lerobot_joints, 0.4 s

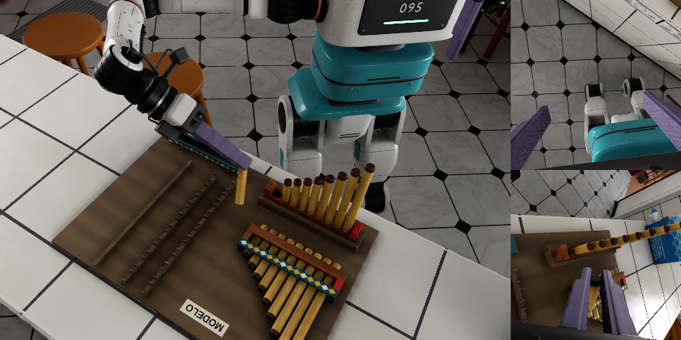R joints 92 100 -85 99 -41 77 54, 396 -388 1075, 31 72 -62, 71 26 66, 14. L joints 138 32 -91 110 -42 98 -98, 289 97 1201, 0 0 -100, 0 -100 0, 128. Torso joints 371. Base. Camera 894 -470 1668, -62 14 -77, 17 98 4
{"right_j1.pos": 92.4, "right_j2.pos": 99.5, "right_j3.pos": -84.9, "right_j4.pos": 98.9, "right_j5.pos": -41.3, "right_j6.pos": 77.3, "right_j7.pos": 53.5, "right_grip.pos": 11, "left_j1.pos": 138.4, "left_j2.pos": 31.7, "left_j3.pos": -90.7, "left_j4.pos": 109.7, "left_j5.pos": -42.5, "left_j6.pos": 98.4, "left_j7.pos": -98.4, "left_grip.pos": 100, "t1.pos": 370.8, "forward.pos": 0.0, "left.pos": 0.0, "turn_left.pos": 0.0}

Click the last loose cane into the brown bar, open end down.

{"right_j1.pos": 87.0, "right_j2.pos": 109.9, "right_j3.pos": -86.9, "right_j4.pos": 119.0, "right_j5.pos": -38.6, "right_j6.pos": 52.7, "right_j7.pos": 102.1, "right_grip.pos": 0, "left_j1.pos": 138.3, "left_j2.pos": 31.8, "left_j3.pos": -90.7, "left_j4.pos": 109.9, "left_j5.pos": -42.6, "left_j6.pos": 98.3, "left_j7.pos": -98.4, "left_grip.pos": 100, "t1.pos": 371.6, "forward.pos": -0.1, "left.pos": 0.0, "turn_left.pos": 0.0}
